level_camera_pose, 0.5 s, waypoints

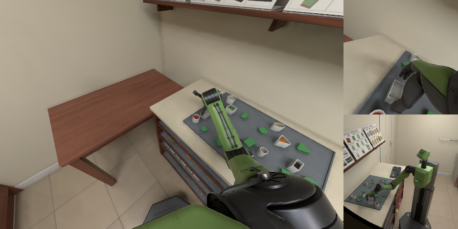R 224 526 510, -9 99 10, 72 0 69, 74, tips 15 2 124, 24 91 125, 6 91 126, -10 40 66. Base. Head -18 48. Camera 592, 0 74 67, 100 0 0
R556631378491599510572500569074t500500500i500500500m500500500r500500500 B500500500 E500500

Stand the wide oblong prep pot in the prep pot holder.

R556637378490599509571500570060t500507500i500491500m500491500r500500499 E501500
